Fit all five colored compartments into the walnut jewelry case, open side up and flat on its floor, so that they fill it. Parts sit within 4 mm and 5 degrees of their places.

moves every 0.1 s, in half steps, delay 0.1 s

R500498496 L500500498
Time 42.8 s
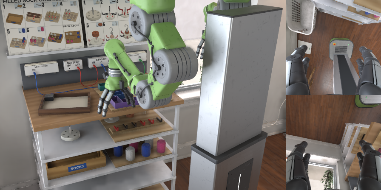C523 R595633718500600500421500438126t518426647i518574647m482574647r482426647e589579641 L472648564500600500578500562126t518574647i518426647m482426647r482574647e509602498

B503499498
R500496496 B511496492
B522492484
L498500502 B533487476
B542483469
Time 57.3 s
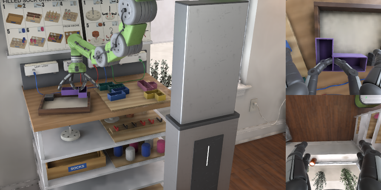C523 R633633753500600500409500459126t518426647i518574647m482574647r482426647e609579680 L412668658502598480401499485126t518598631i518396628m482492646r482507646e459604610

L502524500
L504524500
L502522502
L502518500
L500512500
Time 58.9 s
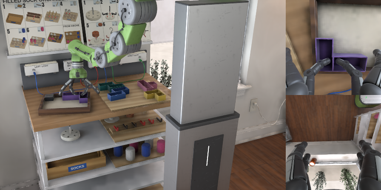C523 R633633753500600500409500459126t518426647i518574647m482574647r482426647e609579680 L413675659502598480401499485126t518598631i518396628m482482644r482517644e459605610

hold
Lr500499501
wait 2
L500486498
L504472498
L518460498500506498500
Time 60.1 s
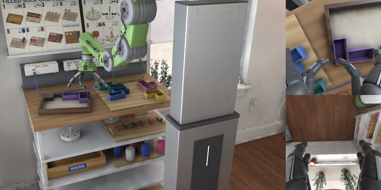C523 R633633753500600500409500459126t518426647i518574647m482574647r482426647e609579680 L431664660497598481400499508126t518598631i518396628m482482646r482518646e471609605

L613492505498542498500
L612494507498542498500
L614496507500540498500
L612496507500540498500
L614498507500542498500
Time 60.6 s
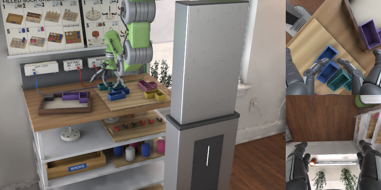C523 R633633753500600500409500459126t518426647i518574647m482574647r482426647e609579680 L460662662490598483410499543126t518598631i518396628m482482646r482518646e485612599

L612500507500542498500
L614502507500540496500
L614502507500540496500
L612502509500540498500
L610504509500540498500
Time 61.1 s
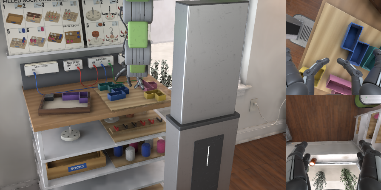C523 R633633753500600500409500459126t518426647i518574647m482574647r482426647e609579680 L489663665486598487431499572126t518598631i518396628m482482646r482518646e495612596

L606506508500538498500
L599506507502534498500
L583508504502530498500
L567508504502524498500
L544510501500516498500
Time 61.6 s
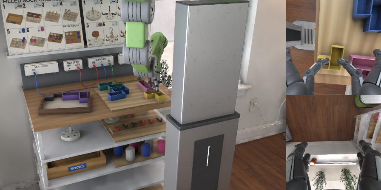C523 R633633753500600500409500459126t518426647i518574647m482574647r482426647e609579680 L512665667483598492455500589126t518598631i518396628m482482646r482518646e503613598

L526508501500510498500
L510506499
hold
hold
hold
L500510496
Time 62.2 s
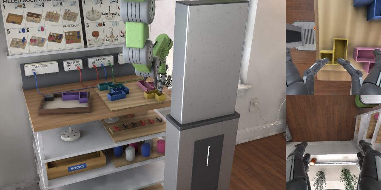C523 R633633753500600500409500459126t518426647i518574647m482574647r482426647e609579680 L516666668483598492459500591126t518598631i518396628m482482646r482518646e504613599

L500524496
L498534496
L498536498
L498530496
L500518496
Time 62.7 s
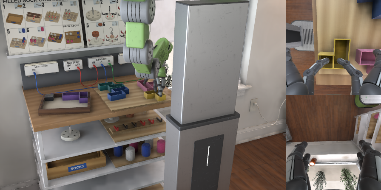C523 R633633753500600500409500459126t518426647i518574647m482574647r482426647e609579680 L516674668483598492459501591126t518598631i518396628m482482646r482518646e504615598

L500506498
hold
hold
hold
Lm500512498r500487498
hold
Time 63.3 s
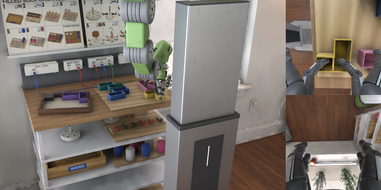C523 R633633753500600500409500459126t518426647i518574647m482574647r482426647e609579680 L516675668483598492459500591126t518598631i518396628m482482646r482517646e504616598

Lm500512498r500489498
hold
Lm500509498r500493498
Lm500512497r500490496
Lm500513496r500486495
Lm500515494r500484493
Lm500516492r500483492
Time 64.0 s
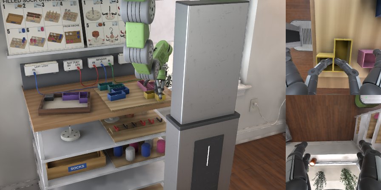C523 R633633753500600500409500459126t518426647i518574647m482574647r482426647e609579680 L516675668483598492459500591126t518598631i518396628m482493646r482508646e504616598

Lm500517491r500482491
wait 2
L500484496
L500468496
L500446498
L498434498
L500438498
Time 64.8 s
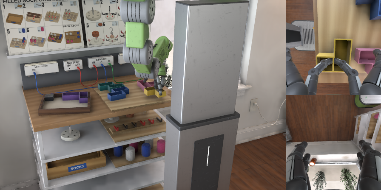C523 R633633753500600500409500459126t518426647i518574647m482574647r482426647e609579680 L516666668483598493459500591126t518598631i518396628m482493646r482508646e504613598

L500452498
L500474496
hold
hold
hold
L486498498500494500500
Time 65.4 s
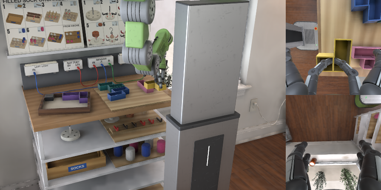C523 R633633753500600500409500459126t518426647i518574647m482574647r482426647e609579680 L516660667483598492459500591126t518598631i518396628m482493646r482508646e504610599

L471496497500486500500
L455496495500478500500
L445496494500472500500
L433498494500466500500
L427498494500462500500
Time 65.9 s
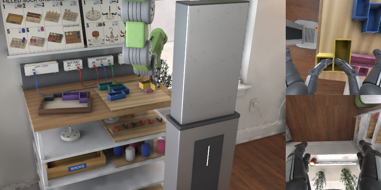C523 R633633753500600500409500459126t518426647i518574647m482574647r482426647e609579680 L506659667485598489444500583126t518598631i518396628m482493646r482508646e500610599

L423498493500460500500
L424498491500460502500e474492501
Re500492502 L426498490500460502500e476488501
L426498488500458502500e476492503
L426498488500458502500e474496503
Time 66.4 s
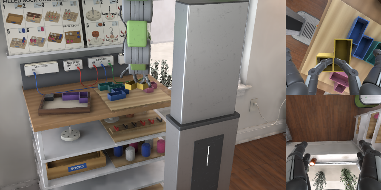C523 R633633753500600500409500459126t518426647i518574647m482574647r482426647e609578680 L487659665489598485419500558126t518598631i518396628m482493646r482508646e493609598

Re500496502 L428496488500460502500e474490503
L430498488500460500500e474492505
L430500486500460500500e474498505
L430498486500460502500e472500505
L430498486500460502500e472496505
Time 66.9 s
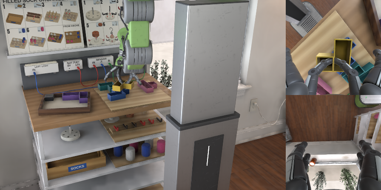C523 R633633753500600500409500459126t518426647i518574647m482574647r482426647e609579680 L469659663495598482403500525126t518598631i518396628m482493646r482508646e487608599

L432498484500460500500e472492505
L431500482500460500500e470490505
L433500482500460502500e470494505
L434498484500460502500e471498507
L433498482500460502500e469498508
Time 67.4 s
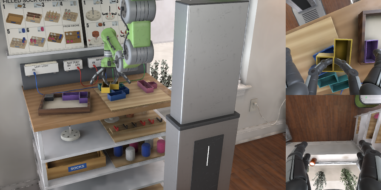C523 R633633753500600500409500459126t518426647i518574647m482574647r482426647e609579680 L452659659502598481401500489126t518598631i518396628m482493646r482508646e479607600

L433498482500460502500
L435500479500460500500
L435500479500460500500
L435500477500460502500
L437498477500460502500
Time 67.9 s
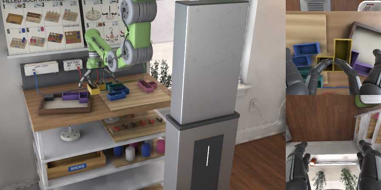C523 R633633753500600500409500459126t518426647i518574647m482574647r482426647e609579680 L436659655508598483411500455126t518598631i518396628m482493646r482508646e471606601

L437500477500460502500
L437500475500460500500
L436500473500460500500
L438500473500460502500
L438500473500460502500
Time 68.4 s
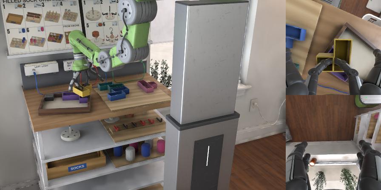C523 R633633753500600500409500459126t518426647i518574647m482574647r482426647e609579680 L420660650514598486432499426126t518598631i518396628m482493646r482508646e462606601

L438500473500458502500
L438500473500460500500
L440502471500460500500
L440502469500460502500
L440502469500460502500
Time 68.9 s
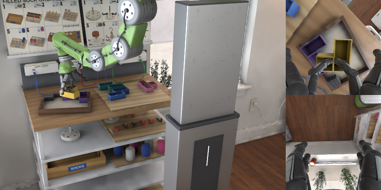C523 R633633753500600500409500459126t518426647i518574647m482574647r482426647e609579680 L405660643518598491463498407126t518598631i518396628m482493646r482508646e452605599

L440502467500460502500
L440502467502460500500
L444504466502462500500
L448504468500464502500
L457506473500470502500
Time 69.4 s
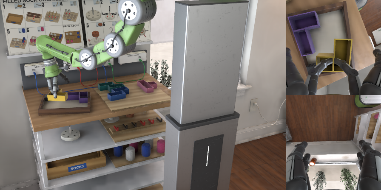C523 R633633753500600500409500459126t518426647i518574647m482574647r482426647e609579680 L390662636520598498497499400126t518598631i518396628m482493646r482508646e442602596

L465504478500476502500
L478506484500484500500
L487506489500490502500
L493504493500494502500
hold
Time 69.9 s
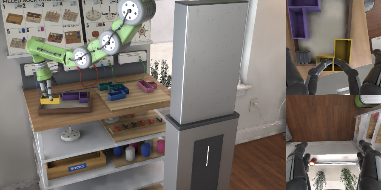C523 R633633753500600500409500459126t518426647i518574647m482574647r482426647e609579680 L383664632519598501514498401126t518598631i518396628m482493646r482508646e439600595

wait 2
L502498498
hold
L502502500
L504504502500502498500
L504508502
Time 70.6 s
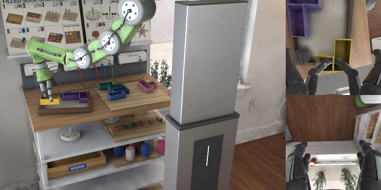C523 R633633753500600500409500459126t518426647i518574647m482574647r482426647e609579680 L383664632519598501514498401126t518598631i518396628m482493646r482508646e439600595

L502510500
L502514498
R500498496 L500514498
L500516498
L500518496
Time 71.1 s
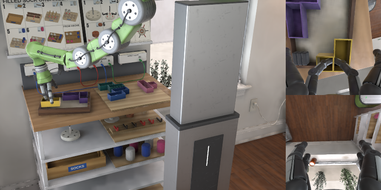C523 R633633753500600500409500459126t518426647i518574647m482574647r482426647e609579680 L383668633520598501514498401126t518598631i518396628m482493646r482508646e438600595

L502522496
L499524494
L499522494
L497518494
L500512496
